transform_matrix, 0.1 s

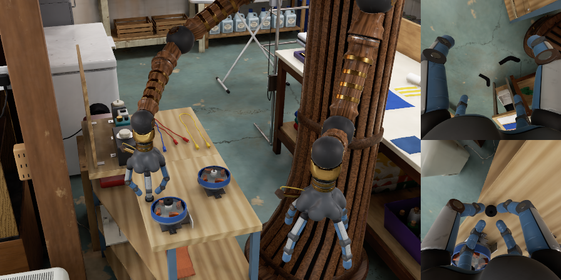R 763 -109 45, 0 0 -100, -91 42 0, 44, tips 0 -32 179, 31 0 179, 0 32 179, -32 0 179. L 586 542 178, 0 0 -100, 0 -100 0, 195, tips 0 110 179, 110 0 179, 0 -110 179, -110 0 179. Base. Camera 1429 1243 1089, -50 -72 -49, -82 58 -1
right matrix: -0.422 -0.907 -0.001 0.763 -0.907 0.422 0.002 -0.109 -0.001 0.002 -1.000 0.045; gripper: 0.044; thumb: 0.000 -0.032 0.179; index: 0.031 0.000 0.179; middle: 0.000 0.032 0.179; ring: -0.032 0.000 0.179
left matrix: 1.000 0.000 -0.003 0.586 0.000 -1.000 -0.002 0.542 -0.003 0.002 -1.000 0.178; gripper: 0.195; thumb: 0.000 0.110 0.179; index: 0.110 0.000 0.179; middle: 0.000 -0.110 0.179; ring: -0.110 0.000 0.179
base: 0.000 0.000 0.000

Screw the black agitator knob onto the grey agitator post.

right matrix: -0.455 -0.891 -0.002 0.763 -0.891 0.455 0.001 -0.108 0.000 0.003 -1.000 0.035; index: 0.032 0.000 0.179
left matrix: 1.000 0.000 -0.002 0.586 0.000 -1.000 -0.001 0.542 -0.002 0.001 -1.000 0.178
